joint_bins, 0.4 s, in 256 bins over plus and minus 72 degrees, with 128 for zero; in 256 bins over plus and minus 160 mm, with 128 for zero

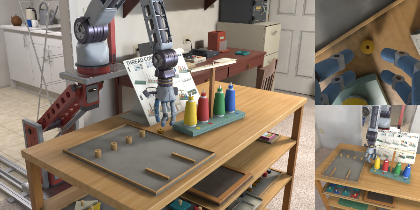R joints 6 46 115 0 19 -156, 697 -56 51, 0 0 -100, -87 50 0, 38, tips 18 -27 147, 18 27 146, -18 27 147, -18 -27 147. Torso joints 535. Base. Camera 1521 -1093 564, -61 73 -32, 77 64 0

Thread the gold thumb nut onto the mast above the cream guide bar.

128 131 127 128 126 128 76 128 128 128 128 128 128 128 128 128 128 128 128 128 128 128 128
